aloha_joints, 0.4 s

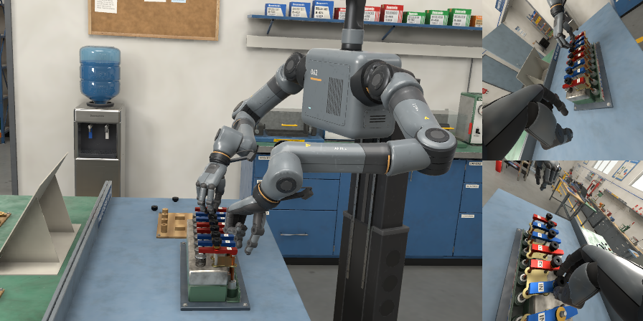R joints 17 52 -57 124 19 -55 39, 448 -79 179, -1 0 -100, 82 57 -1, 18, tips 17 30 123, 25 65 124, 6 64 124, -13 40 59. L joints 15 65 -24 103 90 -58 -60, 538 299 217, 17 4 -98, -25 97 0, 13, tips 16 -26 123, 25 -67 125, 6 -43 74, -13 -40 67. Torso joints 891. Base. Camera 1128 1417 719, -44 -87 -23, -89 45 5
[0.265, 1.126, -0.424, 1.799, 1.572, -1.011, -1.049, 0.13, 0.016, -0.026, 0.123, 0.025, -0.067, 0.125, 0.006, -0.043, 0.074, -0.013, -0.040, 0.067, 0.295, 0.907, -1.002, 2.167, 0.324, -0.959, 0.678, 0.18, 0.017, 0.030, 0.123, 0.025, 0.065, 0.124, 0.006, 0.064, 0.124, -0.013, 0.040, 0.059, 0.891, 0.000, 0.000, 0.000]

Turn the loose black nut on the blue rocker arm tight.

[0.267, 1.126, -0.426, 1.799, 1.570, -1.011, -1.048, 0.13, 0.016, -0.026, 0.123, 0.025, -0.067, 0.125, 0.006, -0.043, 0.074, -0.013, -0.040, 0.066, 0.172, 0.544, -0.972, 2.059, -0.176, -1.499, 1.285, 0.03, 0.018, 0.039, 0.121, 0.024, 0.059, 0.123, 0.006, 0.061, 0.122, -0.013, 0.041, 0.058, 0.890, 0.000, 0.000, 0.000]
